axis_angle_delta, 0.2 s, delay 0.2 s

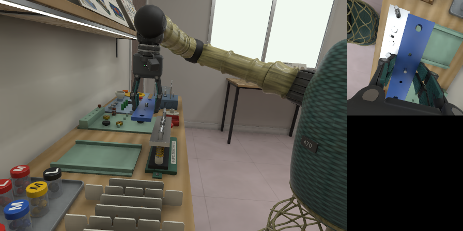R 649 -127 151, 1 0 -100, 100 -7 1, 52. Base. Camera 617 493 315, -8 -95 -30, -100 6 7

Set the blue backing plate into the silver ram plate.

position: -0.4 -0.3 0.3; rotation: -0.45 0.88 0.13 0.3; gripper: 4.2
base: 0.0 0.0 0.0
